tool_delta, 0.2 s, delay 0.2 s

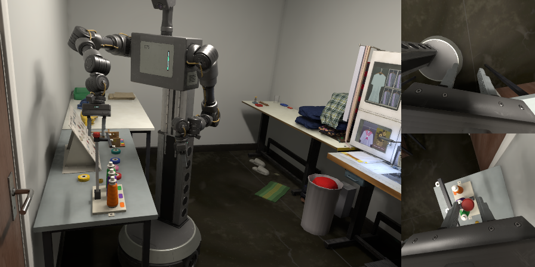R -394 433 1205, 9 92 -38, -97 0 -23, 42. L -22 656 1485, 21 98 -1, -7 0 -100, 46. Base. Camera 750, 3 31 95, 100 -9 0

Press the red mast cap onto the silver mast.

R500500483 L500500500 B500500500
